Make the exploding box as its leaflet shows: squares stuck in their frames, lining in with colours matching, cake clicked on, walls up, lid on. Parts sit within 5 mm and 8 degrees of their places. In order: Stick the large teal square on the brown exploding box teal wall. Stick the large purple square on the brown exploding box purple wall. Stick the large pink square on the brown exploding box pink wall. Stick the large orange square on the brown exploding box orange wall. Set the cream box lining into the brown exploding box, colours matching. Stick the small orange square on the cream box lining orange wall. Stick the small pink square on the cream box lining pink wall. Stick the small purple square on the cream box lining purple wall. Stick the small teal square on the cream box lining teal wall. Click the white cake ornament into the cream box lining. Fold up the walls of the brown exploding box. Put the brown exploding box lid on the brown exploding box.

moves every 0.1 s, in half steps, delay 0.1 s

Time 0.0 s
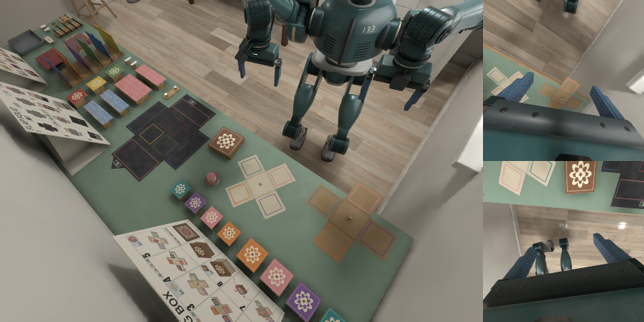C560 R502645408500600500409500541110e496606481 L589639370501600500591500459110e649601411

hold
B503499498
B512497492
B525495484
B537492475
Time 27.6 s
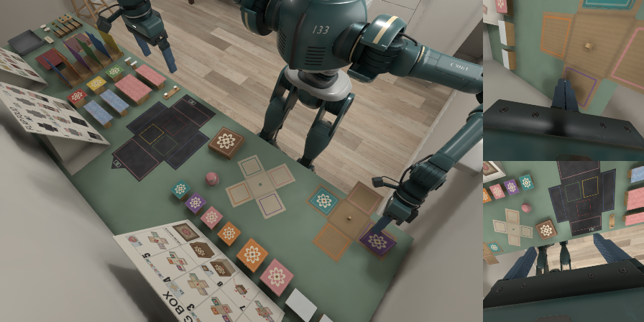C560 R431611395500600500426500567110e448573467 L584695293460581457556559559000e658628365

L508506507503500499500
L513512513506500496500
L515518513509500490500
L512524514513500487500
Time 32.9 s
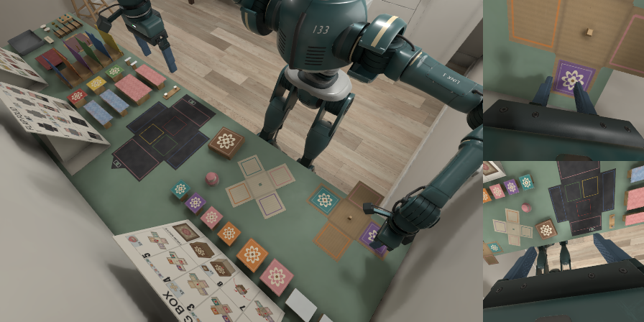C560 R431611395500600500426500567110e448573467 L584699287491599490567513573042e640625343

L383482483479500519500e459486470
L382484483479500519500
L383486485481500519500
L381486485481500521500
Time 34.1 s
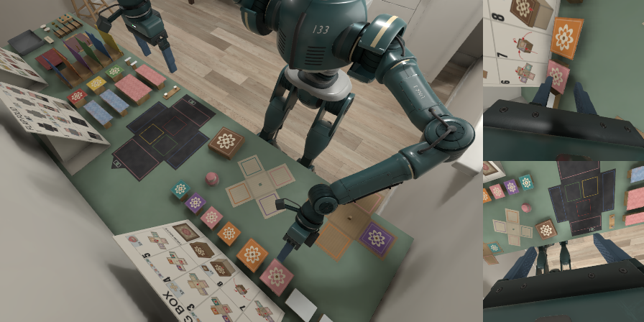C560 R431611395500600500426500567110e448572467 L512692276456575450550566556042e604624326

L492514491494500504500
L499504496497500501500
hold
hold
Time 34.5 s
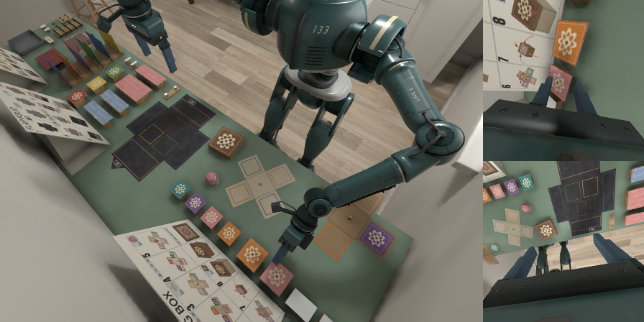C560 R431611395500600500426500567110e448572467 L510694274454572448548569554042e601627326

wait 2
L495512490
L489522482
L485526481
L487522483
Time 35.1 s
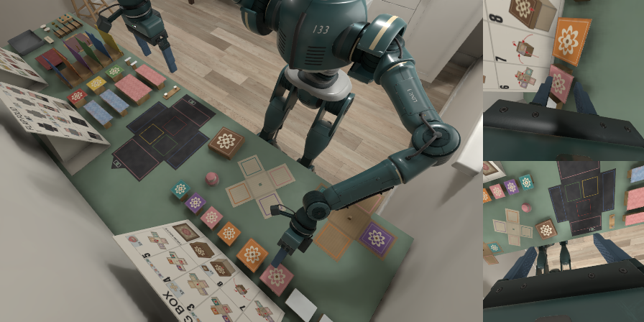C560 R431611395500600500426500567110e448572467 L509697272454572448548569554042e599628326

L490514491
L497508495500500500488
L500500500
L501496503500500500473
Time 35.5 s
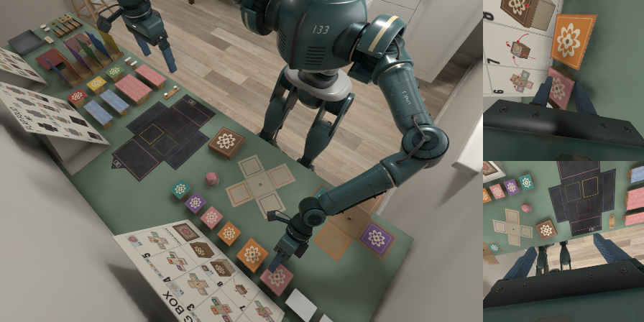C560 R431611395500600500426500567110e448572467 L507700270454572448548569554042e595630325

L503494503
L500492500
hold
hold
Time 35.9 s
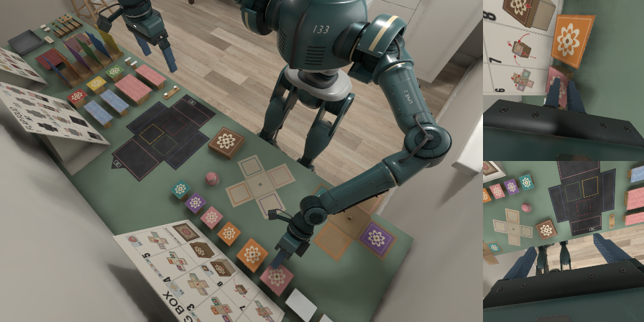C560 R431611395500600500426500567110e448572467 L508699270454572448548569554015e596630326

L500502500
L500502500500500500485
L500500500
hold
